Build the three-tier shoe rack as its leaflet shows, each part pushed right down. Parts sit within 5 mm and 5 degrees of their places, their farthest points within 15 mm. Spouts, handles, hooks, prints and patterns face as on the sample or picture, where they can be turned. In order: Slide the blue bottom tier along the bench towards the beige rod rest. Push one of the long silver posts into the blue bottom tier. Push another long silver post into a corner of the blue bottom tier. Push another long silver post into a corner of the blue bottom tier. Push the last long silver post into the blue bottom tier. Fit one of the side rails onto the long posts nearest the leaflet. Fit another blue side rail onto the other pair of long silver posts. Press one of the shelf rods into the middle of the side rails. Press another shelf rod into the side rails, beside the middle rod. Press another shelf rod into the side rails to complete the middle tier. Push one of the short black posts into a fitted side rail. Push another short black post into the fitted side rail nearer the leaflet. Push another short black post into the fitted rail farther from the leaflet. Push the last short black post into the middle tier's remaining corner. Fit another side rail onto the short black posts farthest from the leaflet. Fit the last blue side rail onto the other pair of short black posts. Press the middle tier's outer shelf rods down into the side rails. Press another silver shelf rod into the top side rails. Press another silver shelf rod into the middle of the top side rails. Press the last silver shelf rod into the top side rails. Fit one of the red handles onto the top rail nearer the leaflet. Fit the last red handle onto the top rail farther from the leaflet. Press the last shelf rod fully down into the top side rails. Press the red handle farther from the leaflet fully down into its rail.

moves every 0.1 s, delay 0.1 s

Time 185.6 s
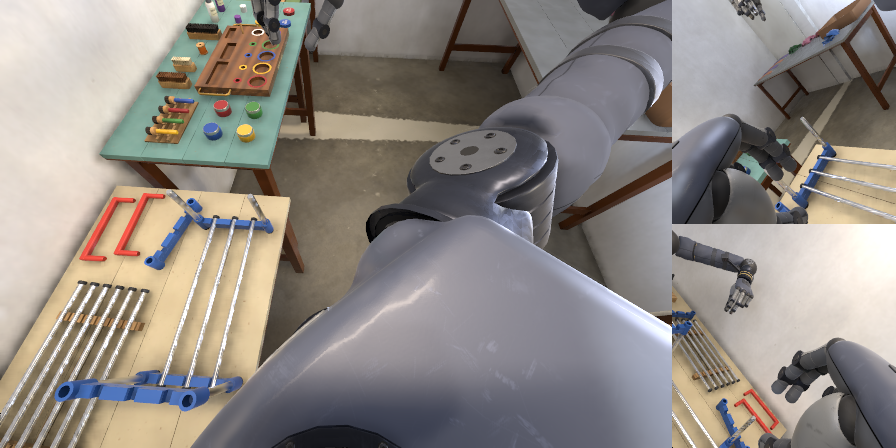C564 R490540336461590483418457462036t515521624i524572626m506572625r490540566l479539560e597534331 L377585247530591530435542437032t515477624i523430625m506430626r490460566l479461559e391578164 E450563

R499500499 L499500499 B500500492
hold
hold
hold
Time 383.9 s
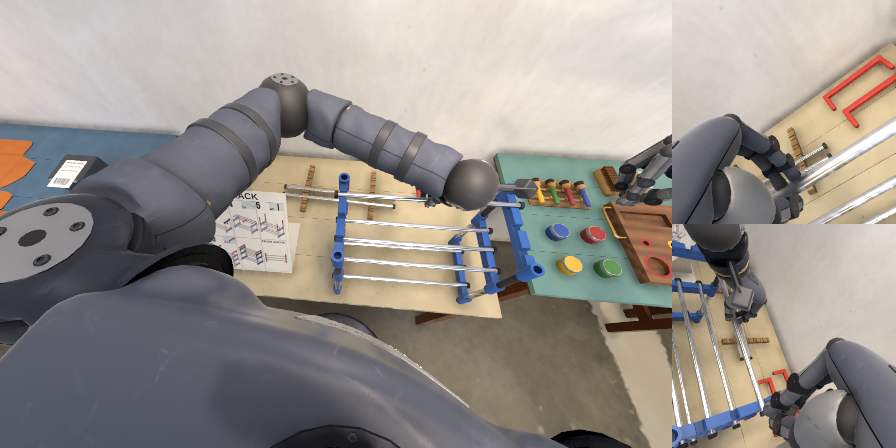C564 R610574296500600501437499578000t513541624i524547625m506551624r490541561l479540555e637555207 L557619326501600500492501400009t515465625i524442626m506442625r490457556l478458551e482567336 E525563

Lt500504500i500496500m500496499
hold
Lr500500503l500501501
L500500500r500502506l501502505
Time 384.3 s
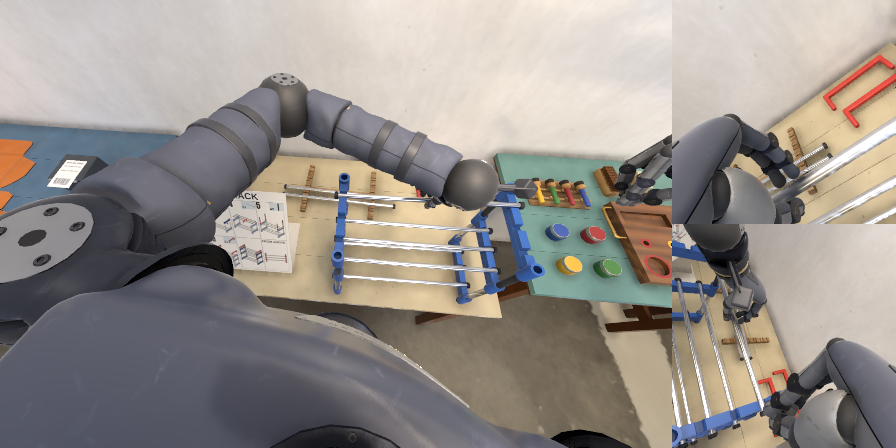C564 R610574296500600501437499578000t513541624i524547625m506551624r490541561l479540555e637555207 L557619326501600500492501400017t515469625i524437626m507438625r490457556l478458551e482567336 E525563

Lm500500501r500501504l500502504
Lr500503504l501501506
L500498500r500502504
L500494500l501501504
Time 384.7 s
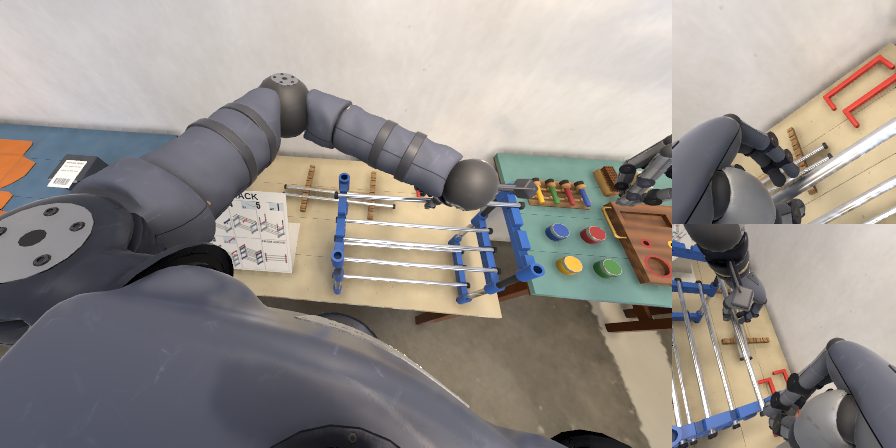C564 R610574296500600501437499578000t513541624i524547625m506551624r490541561l479540555e637555207 L557619326501600500492501400018t515470625i524437626m507437625r490459562l478460556e482567336 E525563

L500491499
L500490499r500499501
L500492500r500499501
hold
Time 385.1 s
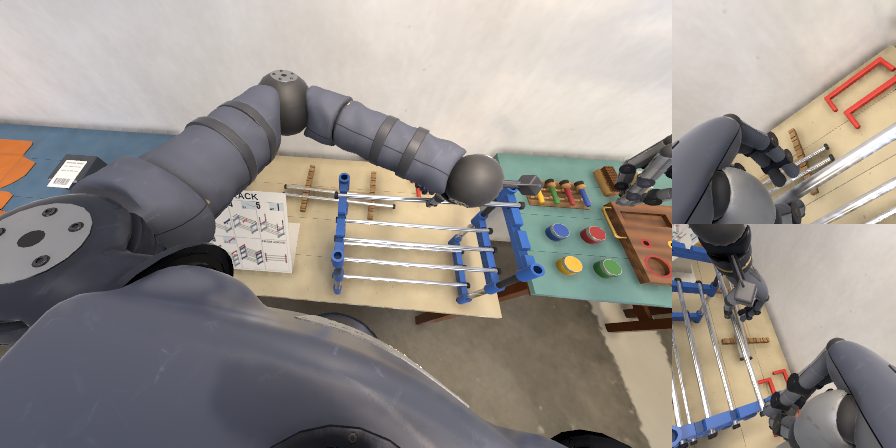C564 R610574296500600501437499578000t513541624i524547625m506551624r490541561l479540555e637555207 L557616325501600500492501400018t515470625i524437626m507437626r490460565l479461560e482565337 E525563

hold
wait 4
L499501499
hold
L500500500
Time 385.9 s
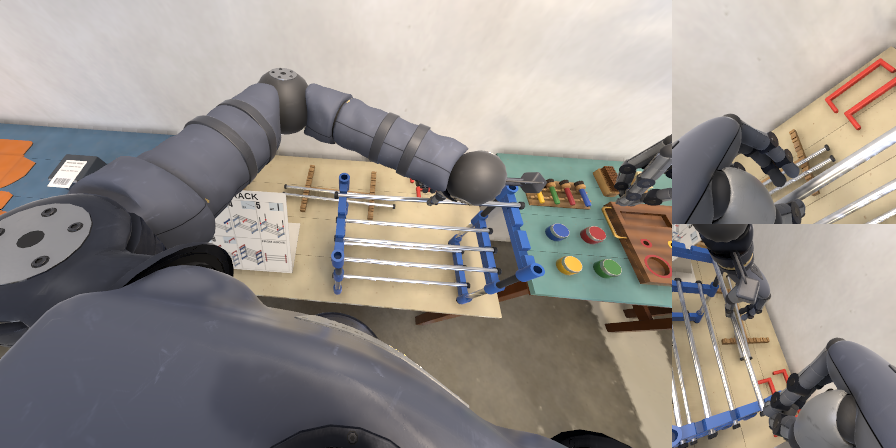C564 R610574296500600501437499578000t513541624i524547625m506551624r490541561l479540555e637555207 L557616325501600500492500400018t515470625i524437626m507437626r490460566l479461560e482565337 E525563

hold
Lt500495500i500505500m500505500
Lt500494500i500506500m500506500
Lt500494500i500506500m500506500
Lt500494500i500506500m500506500
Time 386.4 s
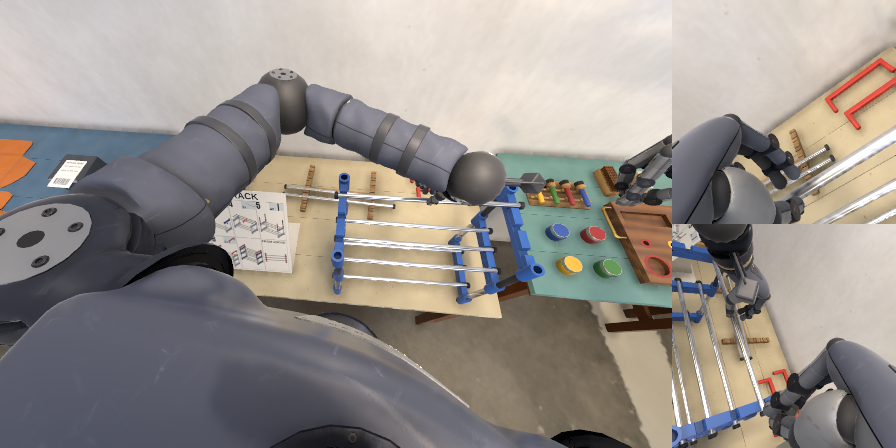C564 R610574296500600501437499578000t513541624i524547625m506551624r490541561l479540555e637555207 L557616325501600500492500400011t515466625i524441626m507441626r490460566l479461560e482565337 E525563

Lt500494500i500506500m500506500
Lt500494500i500506500m500505500
Lt501493497i499505498m499504498
Lt502479491i497512495m499511494r500500498l500499498
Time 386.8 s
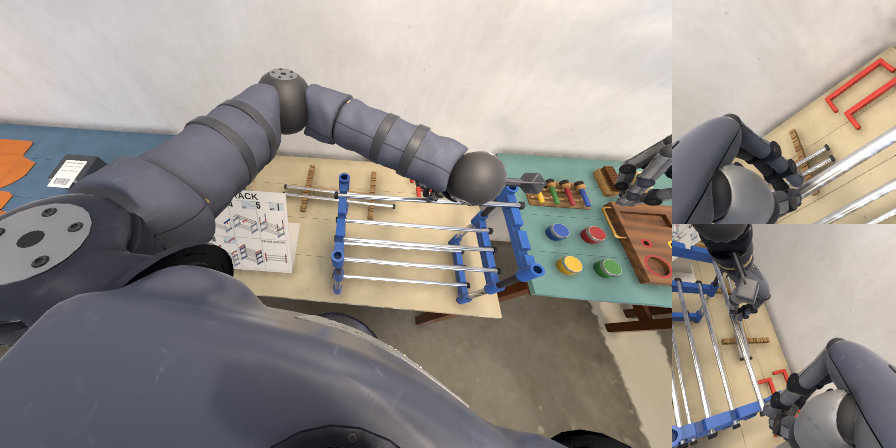C564 R610574296500600501437499578000t513541624i524547625m506551624r490541561l479540555e637555207 L557616325501600500492500400000t515459625i524447626m507448626r490460566l479461560e482565337 E525563

Lt503475488i496512494m499513493r500500497l501500497
Lt502483493i497509497m499509496r500500497l501499497
Lt501492498i499504499m499504499r500500497l501499497
Lt501498500i501502500m499501500r500500497
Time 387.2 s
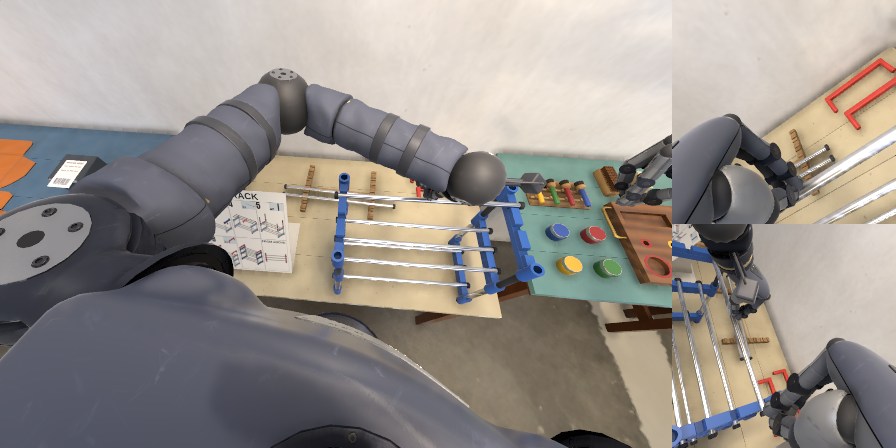C564 R610574296500600501437499578000t513541624i524547625m506551624r490541561l479540555e637555207 L557616325501600500492501400000t515456623i523450625m507450625r490460563l479461557e482565337 E525563

Lt501499499i501501499m499500499r500500497l500500498
L499504500i500501500m499500500r500499498l500500499
L499509500r500499501l500500501
L499512500t501496499m500501500
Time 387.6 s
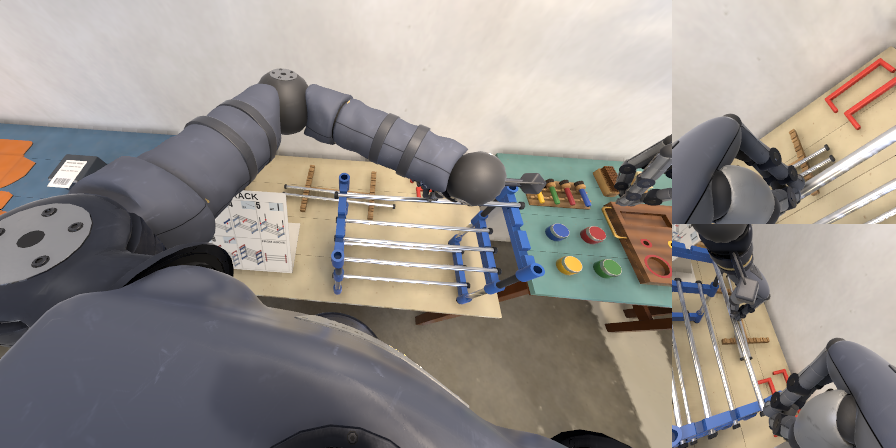C564 R610574296500600501437499578000t513541624i524547625m506551624r490541561l479540555e637555207 L557616325501600500492500400000t515458624i524451625m506449625r490459560l479460554e482565337 E525563

L498515499499499501500i500501499l500500501
L497521498498499502500t501487496i499505498m500502500e500507498
L497524498497500502500t504470485i496513493m499510495r500500499l500500499
L497523497t504468484i496513493m499510495r500500498
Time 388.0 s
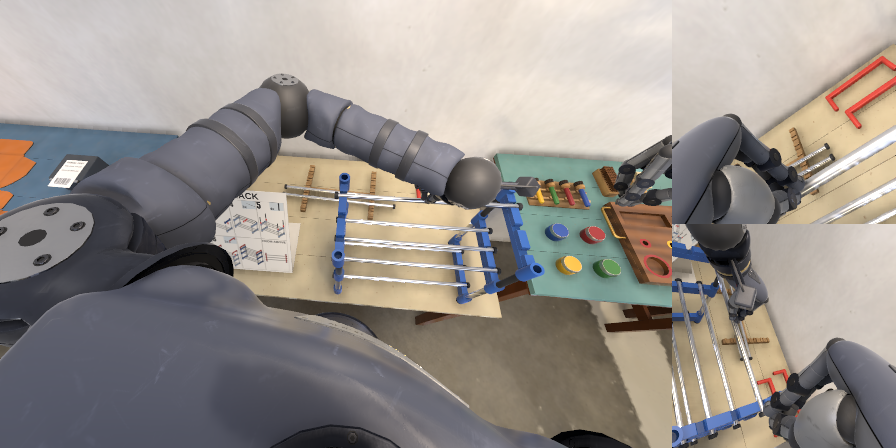C563 R610574296500600501437499578000t513541624i524547625m506551624r490541561l479540555e637556207 L557619326501600501493501400000t515459624i524452625m505454622r490459561l479460556e482567337 E525563

Lt502473488i496510495m499507497l500500498
L497522499498501503500t502479492i497508496m499503499
L497522500t502481492m499502499l501500500
Lt500485494i498508496m499501500r500500501
